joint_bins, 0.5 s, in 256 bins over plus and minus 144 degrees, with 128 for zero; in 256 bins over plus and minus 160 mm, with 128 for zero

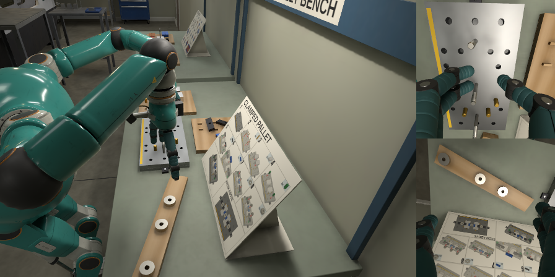R joints 120 110 -68 111 117 -111 -56, 361 -408 260, 0 0 -100, 0 100 0, 126, tips 0 -75 146, 12 74 147, -12 74 147. L joints 118 49 -77 96 -77 91 58, 490 53 124, 0 0 -100, 96 -27 0, 31, tips 0 24 146, 12 -23 147, -12 -23 147. Torso joints 416. Base. Camera 235 -921 663, 35 75 -56, 92 -40 3

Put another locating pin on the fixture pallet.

128 128 128 128 128 128 128 255 128 128 128 128 128 128 128 128 128 124 148 128 137 129 127 126 63 128 128 128 128 128 128 128 128 128 128 128 128 128
